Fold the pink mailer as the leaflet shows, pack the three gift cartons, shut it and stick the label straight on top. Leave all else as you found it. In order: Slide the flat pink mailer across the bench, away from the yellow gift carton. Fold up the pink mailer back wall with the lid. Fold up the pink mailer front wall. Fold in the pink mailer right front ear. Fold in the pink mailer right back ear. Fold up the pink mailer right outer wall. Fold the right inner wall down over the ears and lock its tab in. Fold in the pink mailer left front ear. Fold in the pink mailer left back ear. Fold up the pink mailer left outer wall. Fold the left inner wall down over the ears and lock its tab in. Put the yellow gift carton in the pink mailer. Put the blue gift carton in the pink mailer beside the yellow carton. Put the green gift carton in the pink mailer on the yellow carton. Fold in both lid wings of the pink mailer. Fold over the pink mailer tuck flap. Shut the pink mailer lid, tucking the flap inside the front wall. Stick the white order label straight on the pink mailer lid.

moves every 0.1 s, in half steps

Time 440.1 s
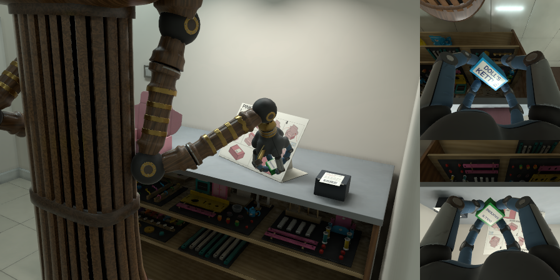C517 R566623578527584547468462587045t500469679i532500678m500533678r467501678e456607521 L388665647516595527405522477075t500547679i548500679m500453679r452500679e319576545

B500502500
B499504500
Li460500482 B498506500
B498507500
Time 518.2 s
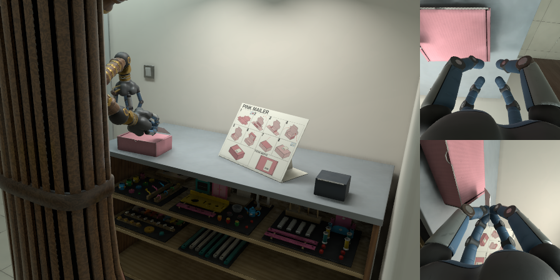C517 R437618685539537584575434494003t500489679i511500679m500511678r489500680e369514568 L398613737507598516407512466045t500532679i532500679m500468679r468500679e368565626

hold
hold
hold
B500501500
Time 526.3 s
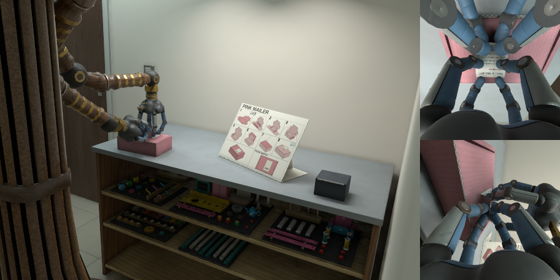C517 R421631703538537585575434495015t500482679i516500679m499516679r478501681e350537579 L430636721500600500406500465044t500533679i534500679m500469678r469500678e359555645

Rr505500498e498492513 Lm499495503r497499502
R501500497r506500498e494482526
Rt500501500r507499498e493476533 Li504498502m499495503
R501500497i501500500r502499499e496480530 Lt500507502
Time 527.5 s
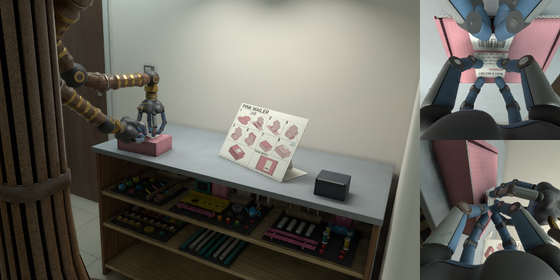C517 R419632698538537585575434495014t500483679i517500679m500516679r483500679e346532580 L430636721500600501406500465047t500535680i534499679m500468679r469500679e359555645

R490488469 Lt500502501i500500501m499494503
R492488473
R496492484 Lt500501501r495500502
R499498494 Lt500501500i499501500r495500502
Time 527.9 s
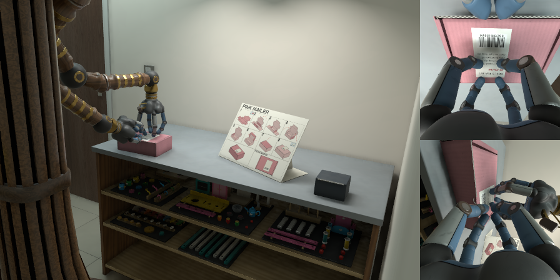C517 R416630692537537585575435495014t500483679i517500679m500516679r483500679e343531575 L430636721500600501406501465047t500534680i534499680m499468679r468499679e359555645

Lt500501500m500493503
Lt500499500
Lt500499500r494500502
Li499501500
R500498500 Lt500498500
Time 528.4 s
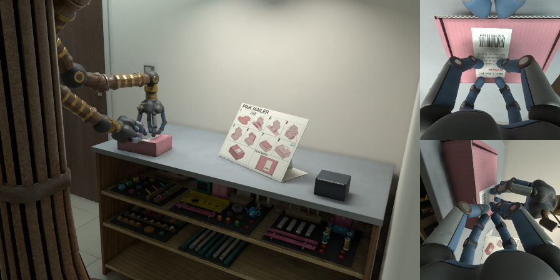C517 R416630692538537585575434495014t500483679i517500679m500516679r483500679e343531575 L430636721501600501406501465047t500534679i533499679m499468679r468500679e359555645

R500500500 Lm501493503
hold
Lt500497499i499501499
hold
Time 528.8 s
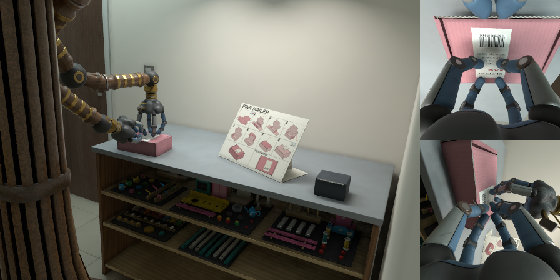C517 R416630692538537585575434495014t500483679i517500679m500516679r483500679e343531575 L430636721501600501406501465045t500533679i532501679m500468679r468500678e359555645

hold
R506490478497500502500e486482503 L497512495i501499500r495501503
R515478448490502503500e467452514 L496502493
R520472429487502505500e460438518 L496490493
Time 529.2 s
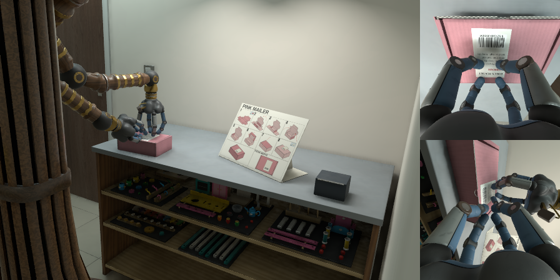C517 R418627685537542583577436498014t500483679i517500679m500516679r483500679e339526576 L430635720500600501406501465046t500531679i532500679m500466680r466500680e358555644

R523470423486502508500e465442515 L499482494t500501500
R535470423485502506500 L497480486m500499500r500500499
R552468430485500506500e484472509 L488484470m500504498r503499498
R570466436483500507500e496492505 L485492460m500506497r504499498
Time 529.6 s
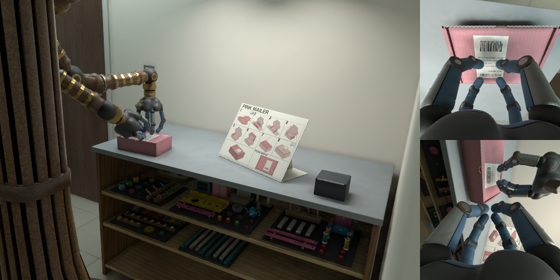C517 R427621669535553577580440505014t500483679i517500679m500516679r483500679e333515578 L428632716500600500406500465049t500532679i532500679m500464680r465500680e356557642

R582466443483502507500e506506506 L483496457m500505498
R586466450483502507500e516518507 L484498459
R589468450483500507500e523532503 L485502460
R588468449483500507500e530544497 L488510470
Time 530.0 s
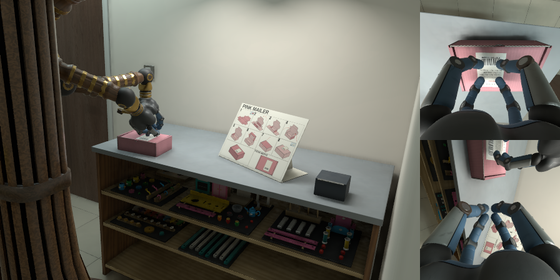C517 R445614658532565569583446512014t500483679i517500679m500516679r483500679e335519578 L424632708500600500406500465045t500532679i532500679m500468679r467500679e351562635

R585468448483502507500e538558486 L493518483
R562476463488502507500e532550484 L498520492
R527490483495500503500 L502518495
L501516497
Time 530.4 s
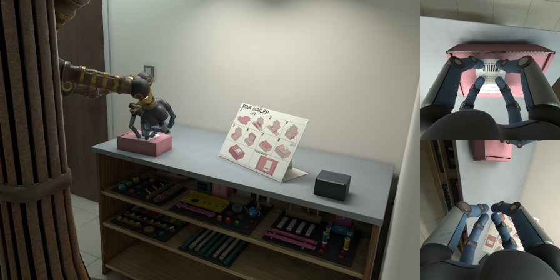C517 R456610651529571564585450516014t500483679i517500679m500516679r483500679e341528575 L424636707500600500406500465044t500532679i532500679m501468678r468501679e349562633

L499516498
L498518497
Lm498498501
R502500499
Lm498498502
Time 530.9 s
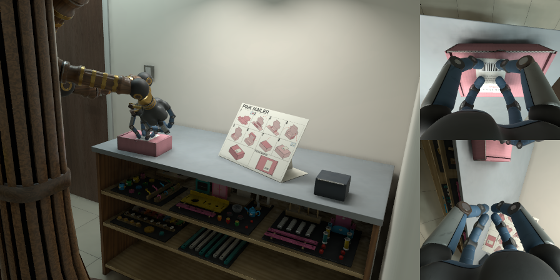C517 R456610651530571564585450516014t500483679i517500679m500516679r483500679e341528575 L424636707500600501406501465044t500532678i532500678m501469678r468501678e350562633

Lm497498502r499498502
Lt500498499i497500499m498501500r502498500
Lt500496499i494500498m498504499r505498499
L497506495
L497488495m499503499r503499499
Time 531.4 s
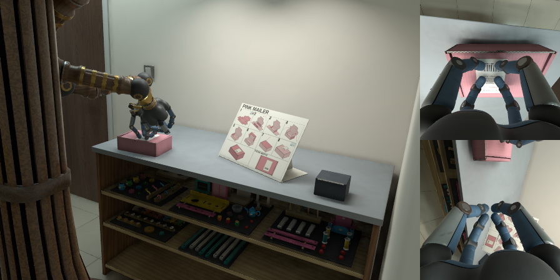C517 R456610651530571564585450516014t500483679i517500679m500516679r483500679e341528575 L424636707500600501406500465037t500529678i527500677m500472677r472500677e349562633

L492468498500500500500
L481450499503500498500t500504501i505500502m500495502r495500502
L450450500508500498500
L416456506513500495500t500503501
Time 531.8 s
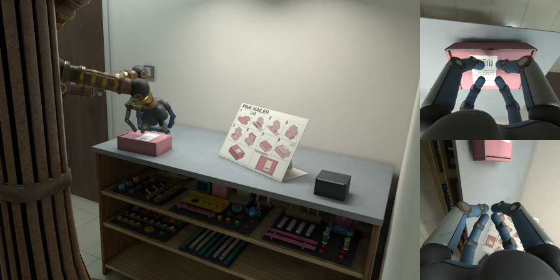C517 R456610651530571564585450516014t500483679i517500679m500516679r483500679e340528575 L416627708502600505406504465043t500532678i531500678m500469678r469500678e345565630

L397460512518500492500
L392462512520500491500
L392464512520500491500
L392464512519500494500
